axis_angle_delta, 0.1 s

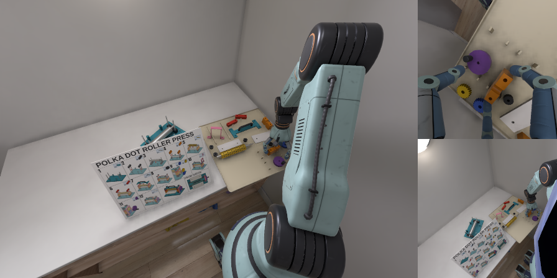R 267 -316 43, -30 -1 -95, 95 5 -30, 90, tips 0 -53 146, 46 27 147, -46 27 146. Base. Head -26 54. Camera 37 178 732, 52 -25 -81, -44 -90 0

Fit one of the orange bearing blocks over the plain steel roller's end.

position: 0.0 0.0 0.0; rotation: -0.50 -0.84 0.20 0.1; gripper: 8.8; thumb: 0.0 0.0 0.0; index: -0.3 -0.2 0.0; middle: 0.3 -0.2 0.0
base: 0.0 0.0 0.0
